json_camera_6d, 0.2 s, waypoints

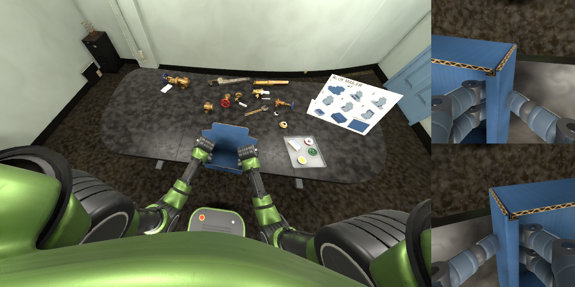R 168 135 883, -21 32 92, -96 -26 -12, 3, tips 0 -10 144, 12 10 147, -12 10 146. L -57 95 907, 27 41 87, -94 -8 33, 4, tips 0 10 144, 12 -11 146, -12 -11 146. Base. Camera 1644, 0 -50 -87
{"right": {"position": [0.168, 0.135, 0.883], "rotation": [-0.206, 0.909, -0.363, -0.957, -0.265, -0.120], "gripper": 0.003, "thumb": [0.000, -0.010, 0.144], "index": [0.012, 0.010, 0.147], "middle": [-0.012, 0.010, 0.146]}, "left": {"position": [-0.057, 0.095, 0.907], "rotation": [-0.207, 0.908, -0.365, -0.941, -0.082, 0.329], "gripper": 0.004, "thumb": [0.000, 0.010, 0.144], "index": [0.012, -0.011, 0.146], "middle": [-0.012, -0.011, 0.146]}, "base": [0.000, 0.000, 0.000]}

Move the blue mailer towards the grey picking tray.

{"right": {"position": [0.167, 0.134, 0.880], "rotation": [-0.205, 0.909, -0.362, -0.957, -0.264, -0.121], "gripper": 0.000, "thumb": [0.000, 0.017, 0.128], "index": [0.012, -0.015, 0.134], "middle": [-0.012, -0.011, 0.135]}, "left": {"position": [-0.056, 0.093, 0.905], "rotation": [-0.207, 0.907, -0.366, -0.941, -0.082, 0.329], "gripper": 0.000, "thumb": [0.000, -0.017, 0.128], "index": [0.012, 0.011, 0.135], "middle": [-0.012, 0.011, 0.135]}, "base": [0.000, 0.000, 0.000]}
